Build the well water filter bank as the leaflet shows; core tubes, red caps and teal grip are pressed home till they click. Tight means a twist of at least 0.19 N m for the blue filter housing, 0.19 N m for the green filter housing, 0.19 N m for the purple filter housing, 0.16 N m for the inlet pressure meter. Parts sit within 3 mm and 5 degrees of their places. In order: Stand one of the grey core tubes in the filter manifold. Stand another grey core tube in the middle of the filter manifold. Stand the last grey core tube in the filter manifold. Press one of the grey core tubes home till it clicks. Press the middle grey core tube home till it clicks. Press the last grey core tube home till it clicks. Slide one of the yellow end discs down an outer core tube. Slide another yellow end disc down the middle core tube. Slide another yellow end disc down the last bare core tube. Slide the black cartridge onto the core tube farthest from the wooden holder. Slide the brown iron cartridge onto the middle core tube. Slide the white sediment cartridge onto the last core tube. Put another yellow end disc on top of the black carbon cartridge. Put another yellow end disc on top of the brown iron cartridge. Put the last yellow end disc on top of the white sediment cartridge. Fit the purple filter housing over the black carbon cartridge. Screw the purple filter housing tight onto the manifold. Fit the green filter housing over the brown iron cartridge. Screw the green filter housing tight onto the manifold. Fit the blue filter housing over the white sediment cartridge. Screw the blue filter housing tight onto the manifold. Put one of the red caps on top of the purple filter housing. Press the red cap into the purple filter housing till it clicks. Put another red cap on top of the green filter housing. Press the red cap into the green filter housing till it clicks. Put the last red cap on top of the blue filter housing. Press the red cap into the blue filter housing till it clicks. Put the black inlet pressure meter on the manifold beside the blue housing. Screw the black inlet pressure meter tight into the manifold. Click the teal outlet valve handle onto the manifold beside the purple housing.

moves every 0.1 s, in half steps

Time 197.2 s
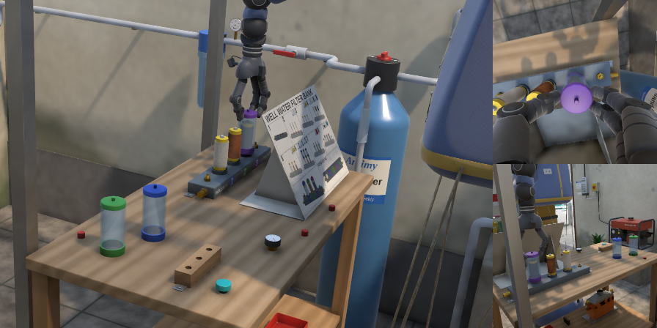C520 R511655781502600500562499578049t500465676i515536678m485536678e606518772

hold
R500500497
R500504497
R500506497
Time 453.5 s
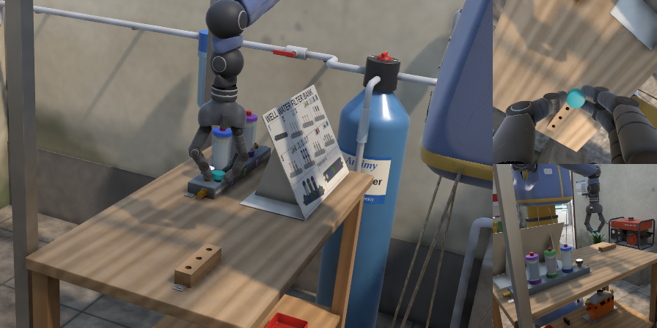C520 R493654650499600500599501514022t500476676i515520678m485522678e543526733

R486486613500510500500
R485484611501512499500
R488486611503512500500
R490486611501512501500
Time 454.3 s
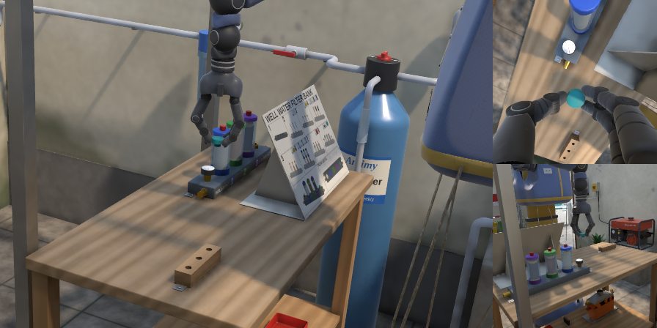C520 R491649699500600500600500496022t500476676i515520678m485522678e569520755

R515484611501514501500
R520484611501514501500e566490537
R526484609501512499500
R529484609501512499500
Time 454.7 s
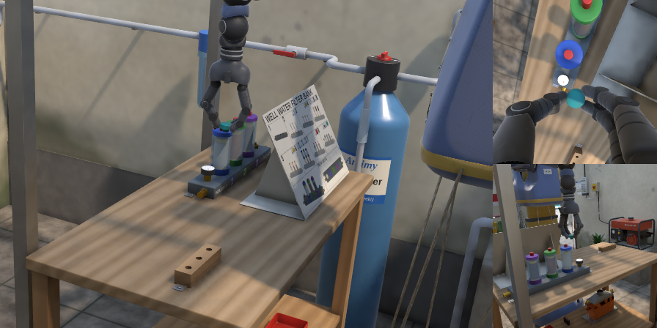C520 R496646723500600500599500487022t500476676i515520678m485522678e584518764

R529484606501512501500
R532486606501512501500e562498527
R532484606501510499500e556494522
R532484606501510499500e553494520
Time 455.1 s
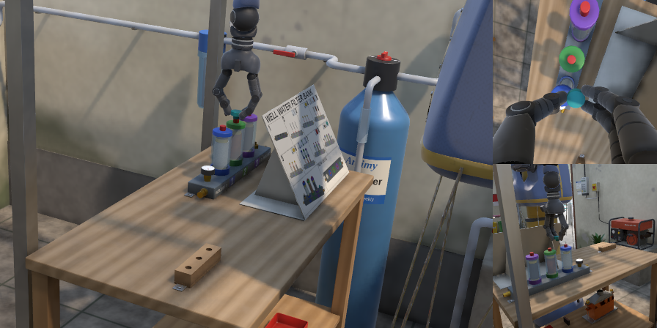C520 R503643747500600500598500479022t500476676i515520678m485522678e599517770

R532486606503512500500t500514495i500491498e552498518
R530484608503512500500e547504516
R532484606500510500500e542504513
R532490606500510500500e536500510
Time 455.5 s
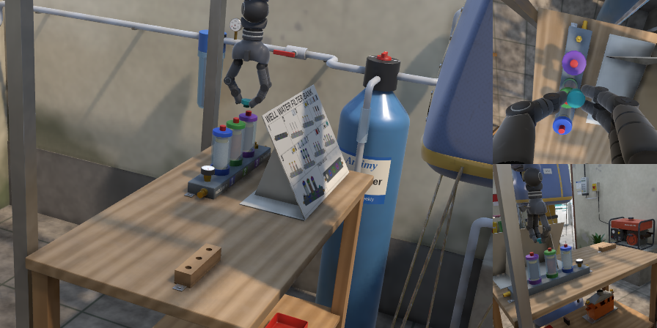C520 R510641770500600499596500471022t500476676i515520678m485522678e610516773

R532496606503508500500
R529512603503508500500
R528534596503508500500
R524562580503508500500
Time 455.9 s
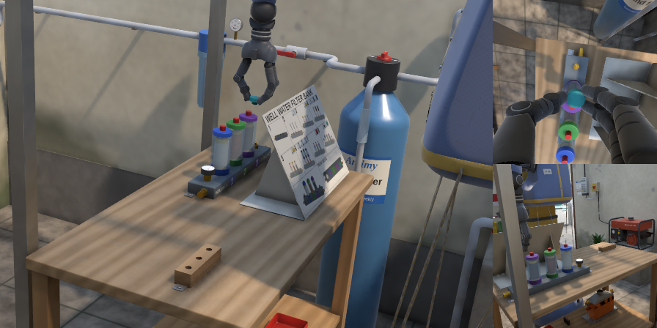C520 R516646792500600500594500465022t500476676i515520678m485522678e616518775

R520580560501508501500
R514586536501508501500
R508578517500506500500
R503556503
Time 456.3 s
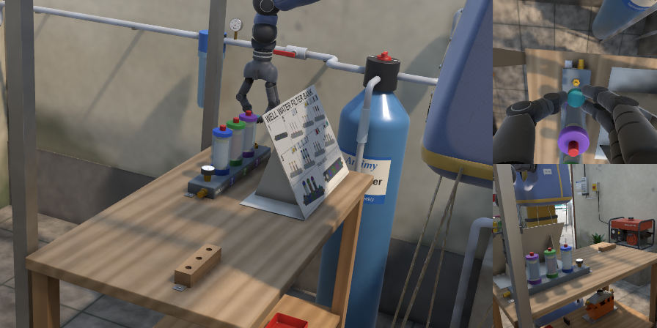C520 R519664800500600499592499461022t500477676i515520678m485522678e613527774

R502532496503502500500
R502514496
R502506496
hold
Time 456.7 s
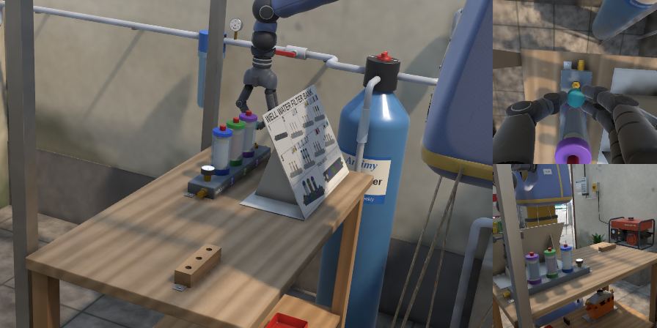C520 R519667800500600500592500460022t500477676i515520678m485522678e612530774

hold
hold
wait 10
R502494496
hold
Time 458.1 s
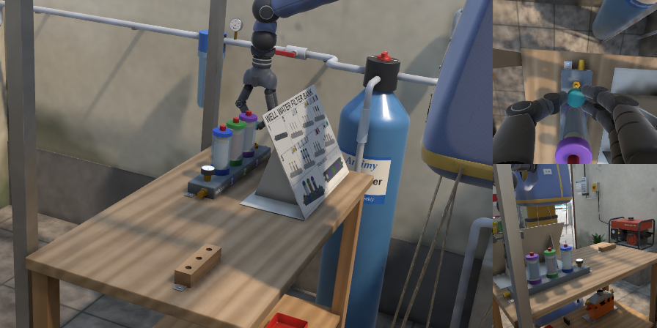C520 R519667800500600500592500460022t500477676i515520678m485522678e612530774

hold
hold
R503510497
R503524497500500503500
R503536497
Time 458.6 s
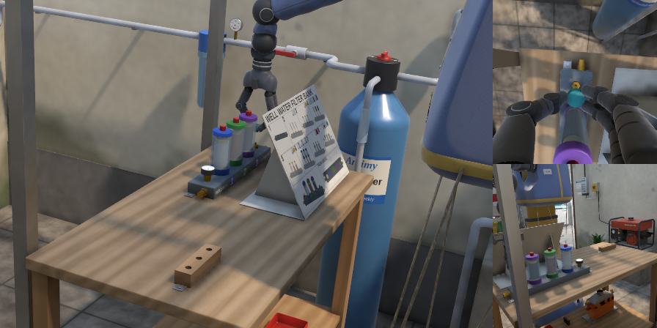C520 R519670800500600500592500460022t500477676i515520678m485522678e612532774

R503538497501500501500
R503534494501500501500
R502522496
R503510497
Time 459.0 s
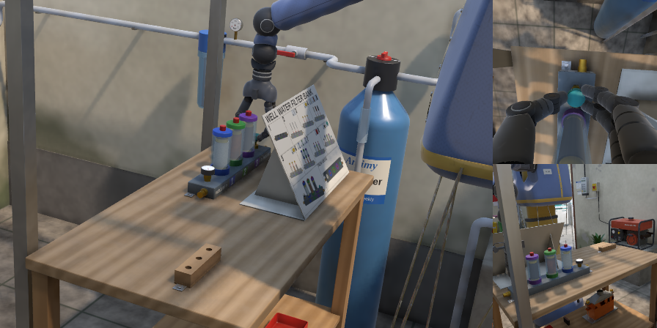C520 R519678800499600500592501460022t500477676i515520678m485522678e611536774

hold
hold
hold
R501498499
R501502499
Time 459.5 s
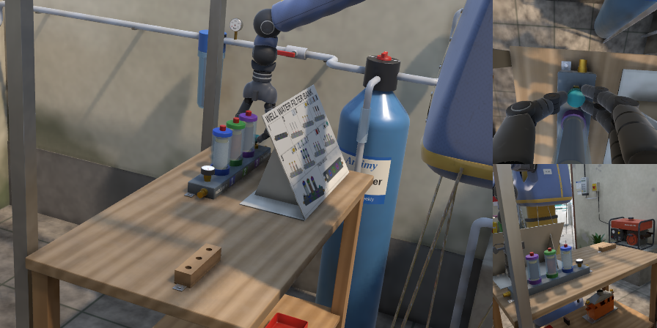C520 R519679800499600501592502460022t500477676i515520678m485522678e611536774

R503506497
R500496497
R501496499
Ri500490496m500490497
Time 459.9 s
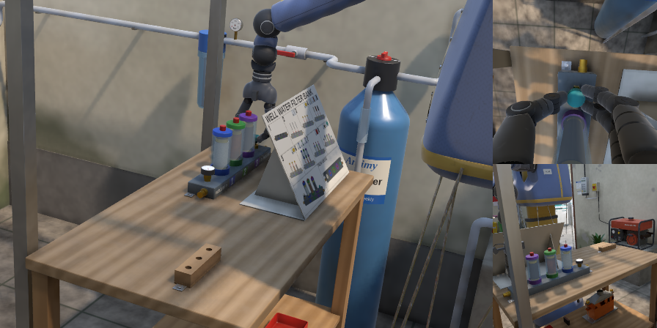C520 R519679800499600501592501460022t500477676i515520678m485522678e611536774

hold
hold
hold
R503494497
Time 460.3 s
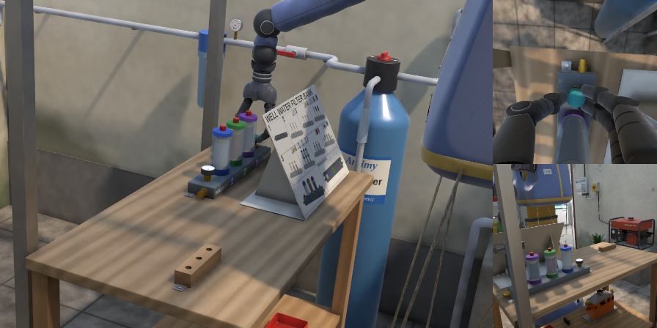C520 R519679800499600501592502460022t500477676i515520678m485522678e611536774

R503482497
R502466496
R500454497
R502454496
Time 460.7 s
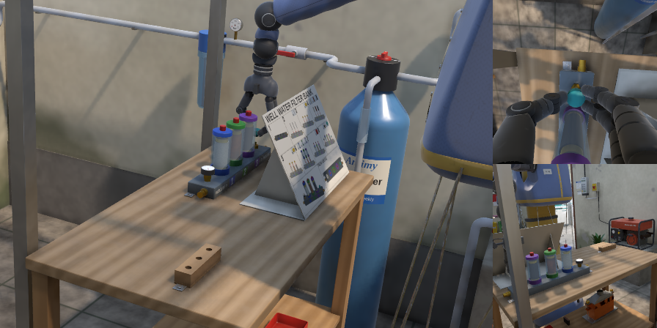C520 R519672800498600501592502460022t500477676i515520678m485522678e613534774

R502462496
R500472497
R501484499
R501488499
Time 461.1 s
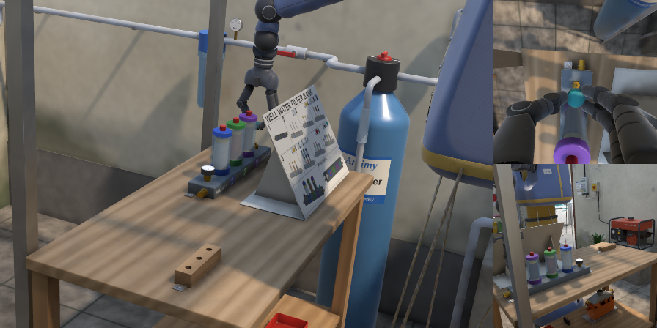C520 R519668800498600501592502460022t500477676i515520678m485522678e615531775

hold
hold
R502496496
hold
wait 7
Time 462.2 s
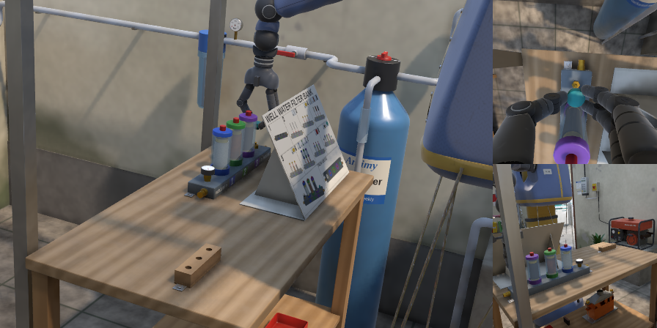C520 R519667800499600501592502460022t500477676i515520678m485522678e615531775

R500510497
R500524497
R501536499
R501540499
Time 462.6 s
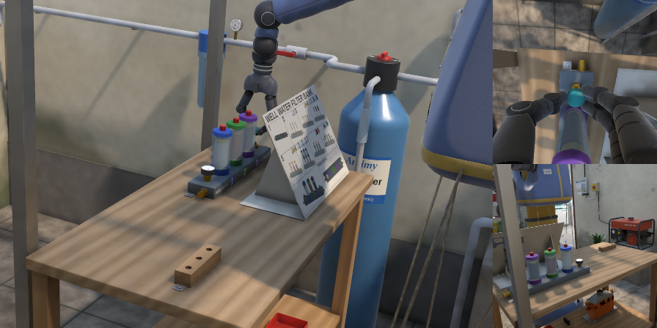C520 R519673800499600500592501460022t500477676i515520678m485522678e613534774

R501534499
R502524496
R502510496
hold
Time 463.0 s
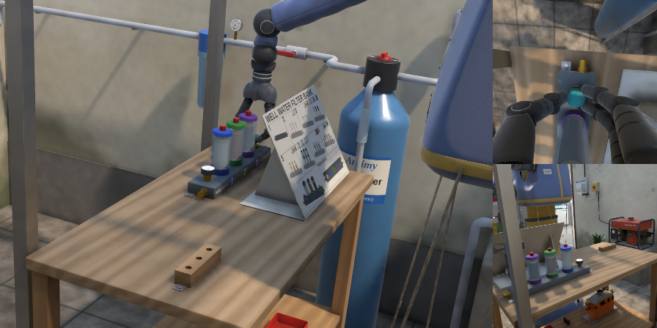C520 R519678800499600500592501460022t500477676i515520678m485522678e612537774

R501496499
hold
hold
hold
R502498496
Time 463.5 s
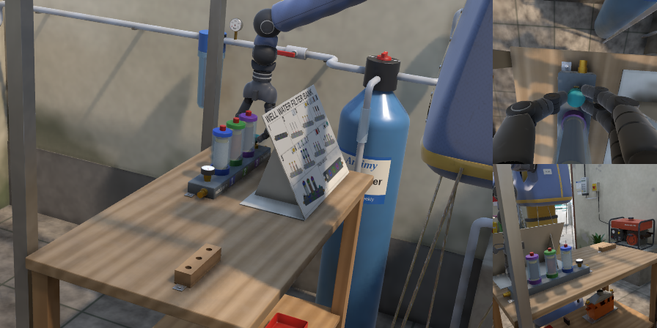C520 R519678800499600501592502460022t500477676i515520678m485522678e612537774

R502502496
R501504499
R501508499
R503496497
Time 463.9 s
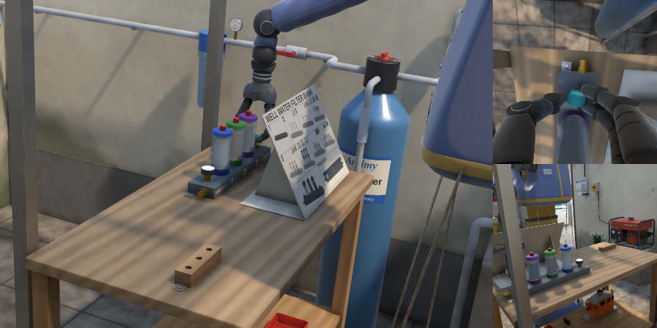C520 R519679800499600501592502460022t500477676i515520678m485522678e611537774

hold
hold
R500496497
hold
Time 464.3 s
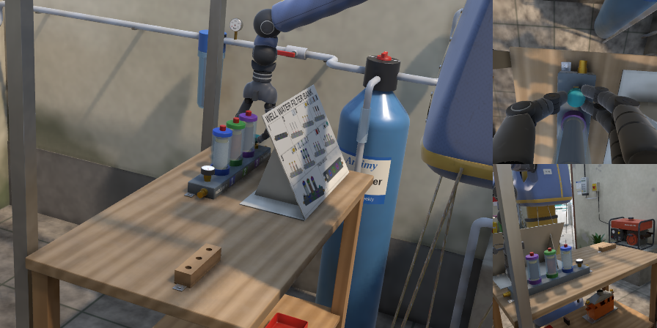C520 R519679800499600501592501460022t500477676i515520678m485522678e612537774

hold
R500480497
R500464497
R503454497
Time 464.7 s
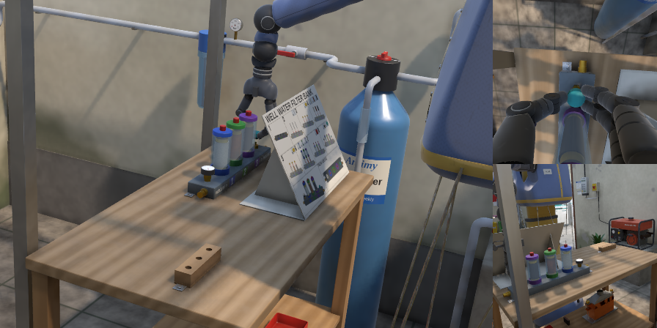C520 R519674800499600501592502460022t500477676i515520678m485522678e613536774

R502454496
R502462496
R500472497
R500482497
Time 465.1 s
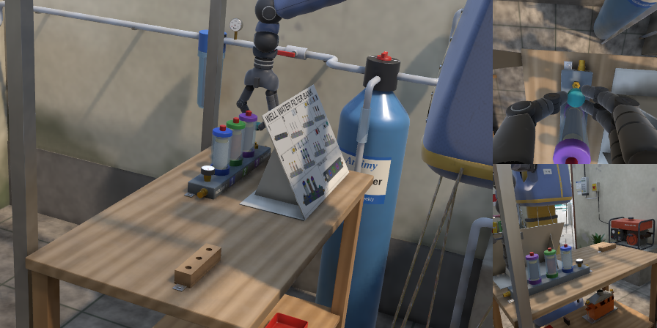C520 R519668800498600501592502460022t500477676i515520678m485522678e615532775

R500488497
hold
hold
R503496497
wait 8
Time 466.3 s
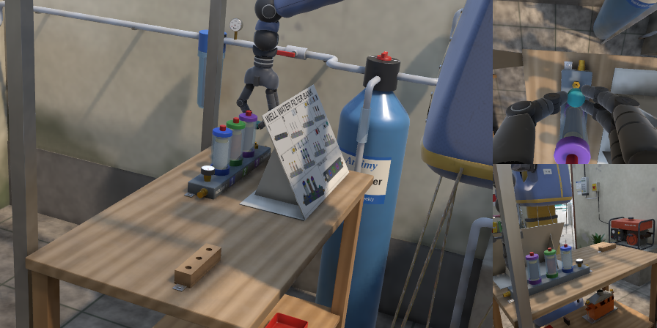C520 R519667800499600501592502460022t500477676i515520678m485522678e615532775

R502510496
R500524497
R501536499
R500538500500500500500
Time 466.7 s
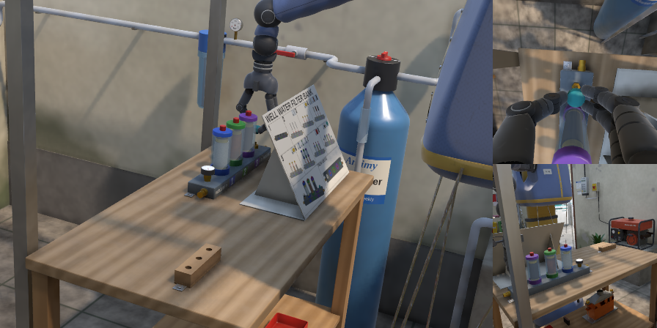C520 R519671800499600500592501460022t500477676i515520678m485522678e613534774

R502534496
R500524494
R500510497
hold
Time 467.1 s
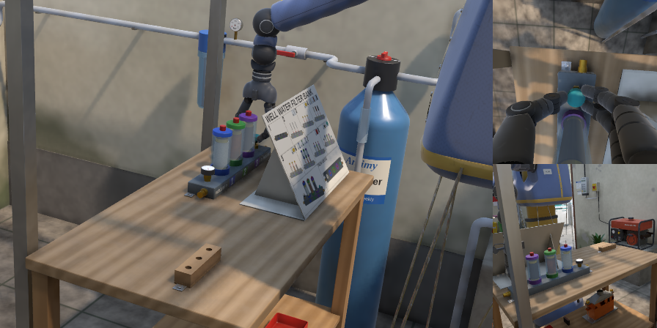C520 R519678800499600500592501460022t500477676i515520678m485522678e612538774

hold
R503496497
hold
R501500499
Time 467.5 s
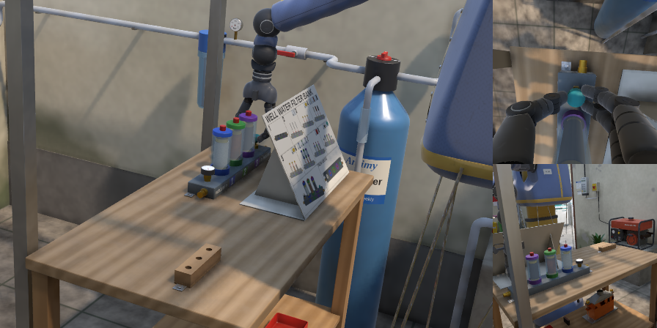C520 R519678800499600500592501460022t500477676i515520678m485522678e612538774

R500504497
R502506496
R501496499
R501496499
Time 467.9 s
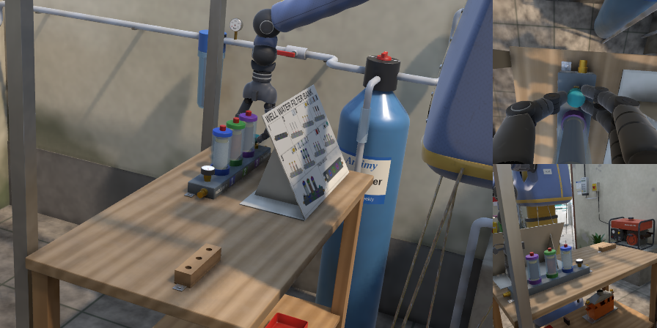C520 R519679800499600500592501460022t500477676i515520678m485522678e611538774

hold
hold
hold
hold
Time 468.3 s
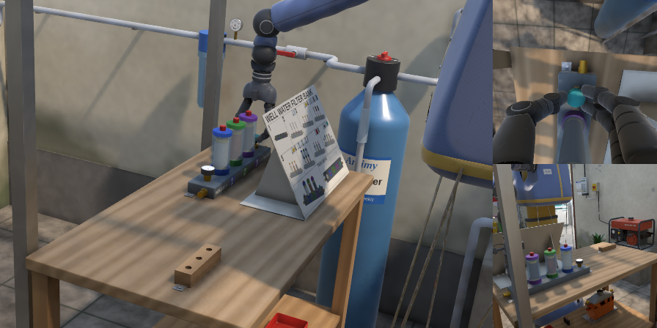C520 R519679800499600500592501460022t500477676i515520678m485522678e612538774

R502482496
R502466496
R502454496
R502454496
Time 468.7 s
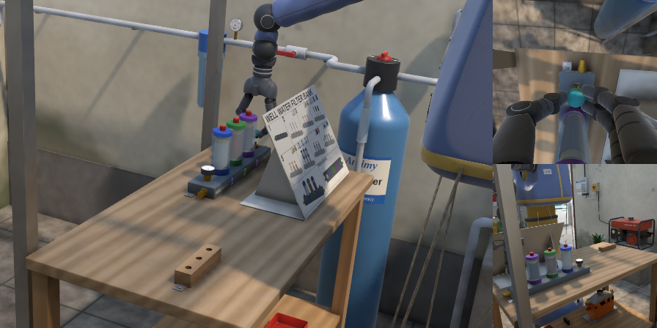C520 R519674800499600500592501460022t500477676i515520678m485522678e614536774

R500460497
R501472499
R501482499
R500488497
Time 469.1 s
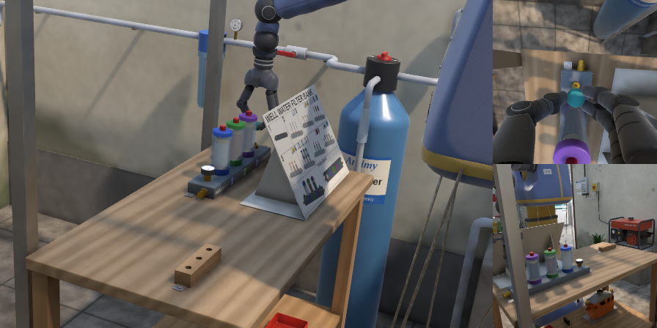C520 R519668800499600500592501460022t500477676i515520678m485522678e615533775

R500492497
hold
hold
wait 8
R503510497
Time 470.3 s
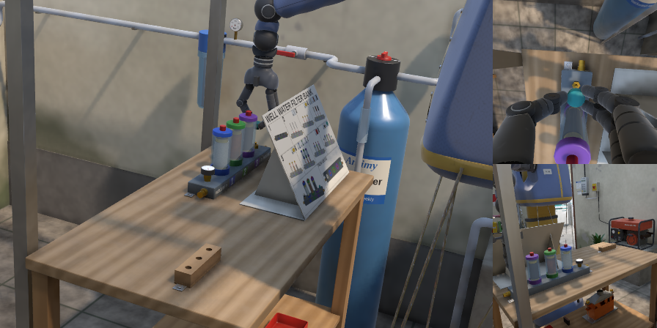C520 R519667800499600500592501460022t500477676i515520678m485522678e615533775

R503524497
R503536497
R501538499
R500534497
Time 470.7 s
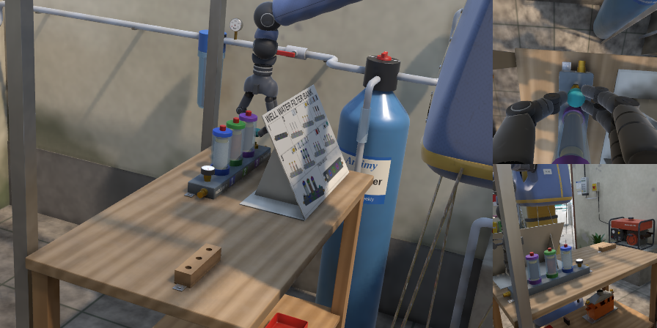C520 R519675800499600500592501460022t500477676i515520678m485522678e613537774

R502524496
R503510497
hold
R500496497
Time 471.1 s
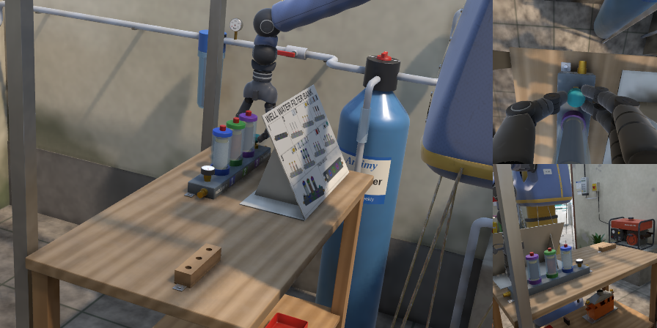C520 R519678800499600500592501460022t500477676i515520678m485522678e612538774

hold
Rt500514495i500491497
hold
R500498497
R502502496
R502506496
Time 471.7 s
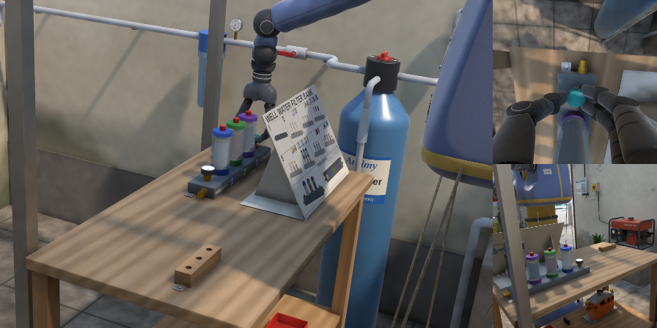C520 R519679800499600500592501460022t500477676i515520678m485522678e612539774

R501508499
R501506499
hold
R502498496
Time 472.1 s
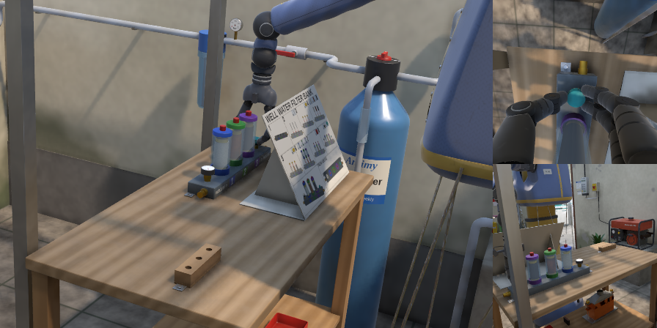C520 R519681800499600500592501460022t500477676i515520678m485522678e612540773

hold
hold
Rt500522490i500484494m500483494
Rt500533483i500475490m500474490
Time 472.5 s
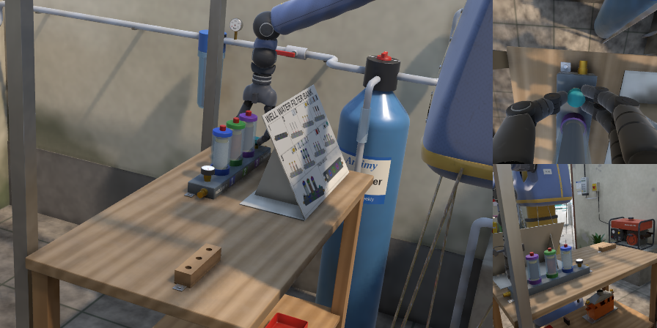C520 R519681800499600500592501460021t500477676i515520678m485522678e611540773

R500500497t500534482i500474489m500473489
R502504496m500472489
R502508496
R503512497
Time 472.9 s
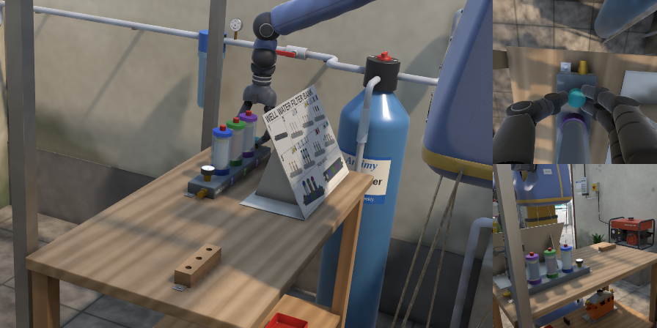C520 R519681800499600500592501460020t500478675i515520678m485522678e611540773

R503516497
R503520497e482512495
R502524496t500532484i500473489m500473489
R502528496
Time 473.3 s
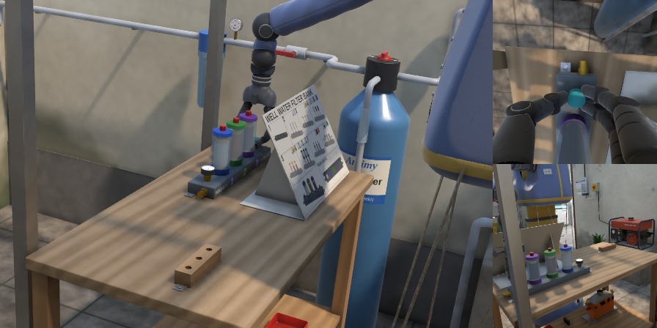C520 R519682800499600500592501460020t500478675i515519677m485521677e610540773

R502532496
R502536496
R501498499500500500500
hold
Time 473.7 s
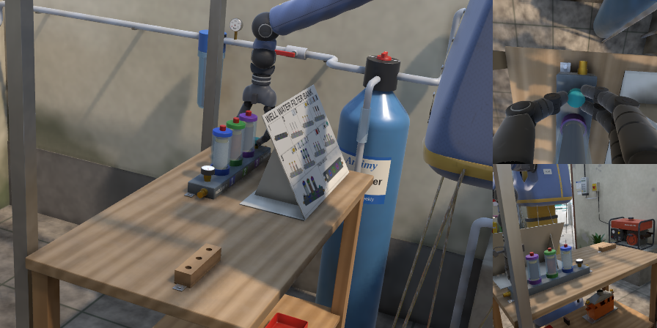C520 R519681800500600500592500460020t500478675i515519677m485521677e609540773

R500502497
hold
hold
hold
R502500496t500519493i500485495m500484495
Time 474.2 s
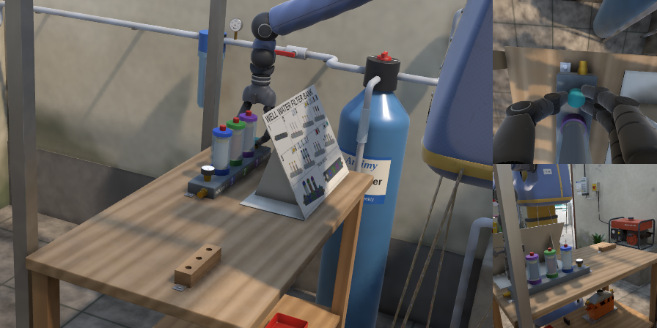C520 R519681800500600500592500460020t500478675i515519677m485521677e609540773

R502498496t500502500i500498500m500498500
R502498496t500499500i500501500m500501500
Rt500498499i500503500m500503500
Rt500497499i500504500m500504500
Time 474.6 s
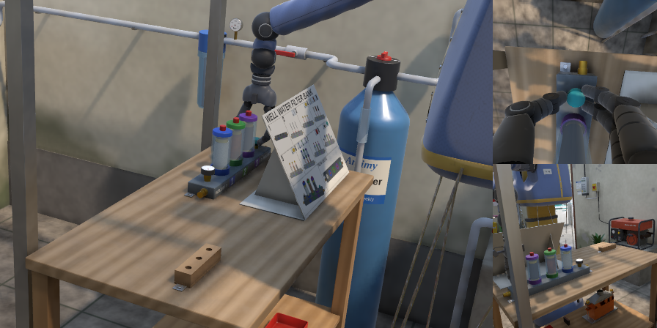C520 R519681800500600500592500460024t500475676i515521678m485523677e610540773

R502494496t500493500i500510500m500508500
R502474496t500490501i500512500m500509500
R501452499t500494501i500508500m500505500
R501428499t500489501i500511501m500510501
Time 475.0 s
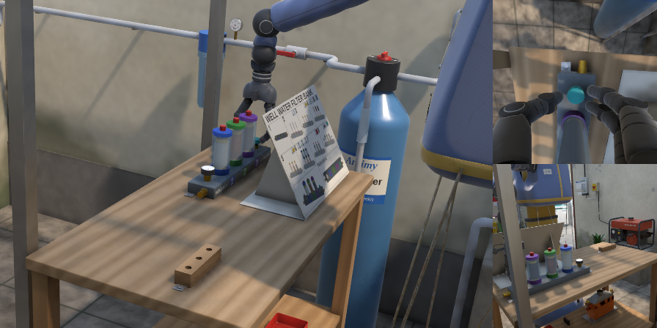C520 R519677800499600500592501460043t500467676i515532678m485531677e612537774

R500410497t500483500i500516500m500516500
R502402496t500483500i500517500m500518500
R503402497m500513500
R500404497e504458502
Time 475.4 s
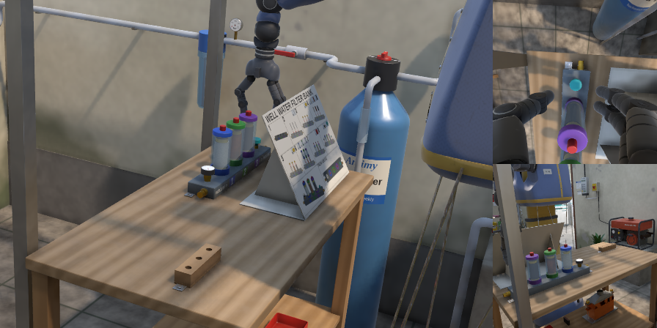C520 R519660800499600500592501460073t500451676i515547678m485546678e618529775

R499404499
R500404497
R503408497
R502424496
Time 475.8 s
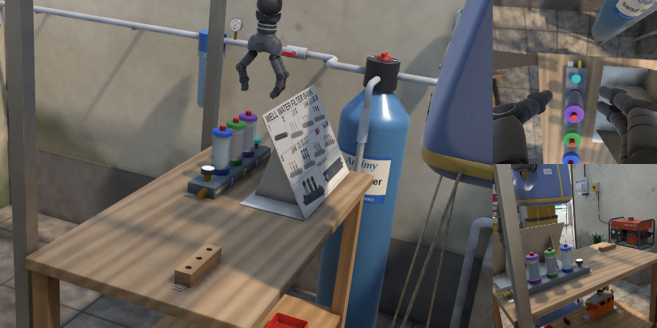C520 R519638800499600500591501460079t500449676i515550678m485550678e622520776

R500446497e487470495
R500470497
R500486497
hold
